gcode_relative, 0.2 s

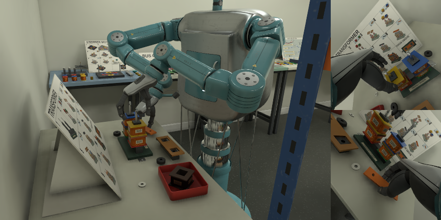R 359 -87 21, 3 0 -100, 100 1 3, 25, tips 15 26 124, 21 66 125, 3 66 126. L 477 46 150, -1 0 -100, -97 25 1, 69, tips 15 -4 124, 21 -88 125, 4 -89 125. Base. Camera 875 747 451, -56 -75 -34, -80 59 2

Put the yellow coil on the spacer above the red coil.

T1 G91 G1 X0.0 Y0.0 Z0.0 A0.0 B0.0 C0.0 S10.0
T2 G91 G1 X-9.6 Y4.2 Z34.7 A0.0 B0.0 C0.0 S61.8
T2 M100 (thumb) 0.0 -4.3 0.0
T2 M100 (index) 0.0 2.4 0.0
T2 M100 (middle) 0.0 -0.6 0.0
